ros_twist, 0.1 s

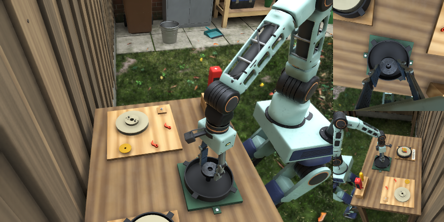R 395 186 950, 0 0 -100, 41 -91 0, 57. Base. Camera 609 643 1603, -12 -75 -65, -99 17 -1

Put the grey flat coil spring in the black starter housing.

twist: {linear: {x: 0.003, y: 0.000, z: -0.011}, angular: {x: 0.00, y: 0.00, z: 0.00}}
gripper: {position: 0.045}
cmd_vel: {linear: {x: 0.000, y: 0.000}, angular: {z: 0.00}}
